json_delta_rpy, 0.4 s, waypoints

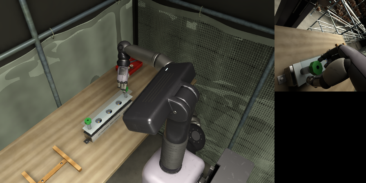R 491 -295 131, 0 0 -100, -50 86 0, 27, tips 12 12 104, 12 67 106, 5 37 62, -8 34 55. Base. Camera -101 347 977, 44 -55 -71, -79 -62 -1

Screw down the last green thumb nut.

{"arm": {"position": {"x": 0.3, "y": -0.4, "z": 0.2}, "rotation": {"roll": -0.2, "pitch": -0.3, "yaw": -2.1}, "grip": 0.12, "thumb": {"thumb_x": 0.0, "thumb_y": 12.4, "thumb_z": 0.6}, "index": {"index_x": 0.0, "index_y": -12.9, "index_z": 0.0}, "middle": {"middle_x": 0.0, "middle_y": 0.1, "middle_z": 0.2}, "ring": {"ring_x": 0.0, "ring_y": 0.0, "ring_z": 0.1}}}
